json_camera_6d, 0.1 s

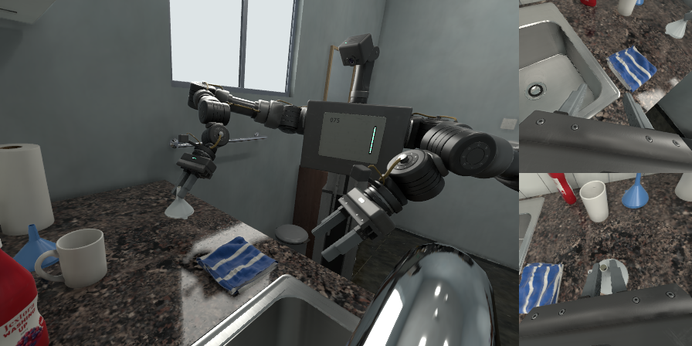R -232 57 701, -44 82 -37, -83 -22 51, 16. L 127 136 480, -75 63 17, -4 -30 95, 66. Camera 396, 7 -95 -29
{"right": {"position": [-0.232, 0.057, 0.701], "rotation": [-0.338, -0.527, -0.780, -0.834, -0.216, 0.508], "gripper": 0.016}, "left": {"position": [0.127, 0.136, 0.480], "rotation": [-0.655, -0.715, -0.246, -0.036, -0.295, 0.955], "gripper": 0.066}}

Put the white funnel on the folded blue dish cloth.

{"right": {"position": [-0.186, 0.070, 0.667], "rotation": [-0.278, -0.516, -0.810, -0.887, -0.185, 0.422], "gripper": 0.010}, "left": {"position": [0.127, 0.136, 0.480], "rotation": [-0.655, -0.715, -0.246, -0.036, -0.296, 0.955], "gripper": 0.066}}
